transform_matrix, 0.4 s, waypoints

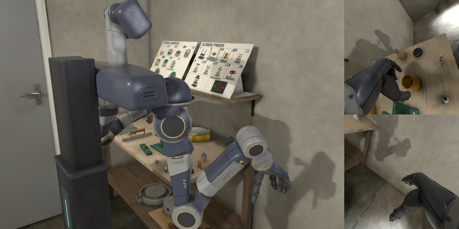R 341 -355 163, 0 0 -100, 100 0 0, 96, tips 15 -12 123, 21 106 124, 4 106 125, -13 107 122, -28 104 102. L 459 275 88, 11 6 -99, -46 89 0, 42, tips 15 -7 124, 15 -86 125, 6 -44 74, -10 -40 66, -21 -39 59. Base. Camera -364 -814 656, 57 77 -28, 80 -60 -1
right matrix: 0.000 1.000 -0.002 0.341 1.000 0.000 0.001 -0.355 0.001 -0.002 -1.000 0.163; gripper: 0.096; thumb: 0.015 -0.012 0.123; index: 0.021 0.106 0.124; middle: 0.004 0.106 0.125; ring: -0.013 0.107 0.122; little: -0.028 0.104 0.102
left matrix: -0.884 -0.455 0.107 0.459 -0.451 0.890 0.058 0.275 -0.122 0.003 -0.993 0.088; gripper: 0.042; thumb: 0.015 -0.007 0.124; index: 0.015 -0.086 0.125; middle: 0.006 -0.044 0.074; ring: -0.010 -0.040 0.066; little: -0.021 -0.039 0.059
base: 0.000 0.000 0.000

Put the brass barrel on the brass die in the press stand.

right matrix: 0.000 1.000 -0.001 0.341 1.000 0.000 0.001 -0.355 0.001 -0.001 -1.000 0.163
left matrix: -0.884 -0.456 0.106 0.460 -0.452 0.890 0.059 0.277 -0.121 0.004 -0.993 0.059; gripper: 0.030; thumb: 0.015 -0.016 0.124; index: 0.015 -0.076 0.125; ring: -0.010 -0.040 0.065
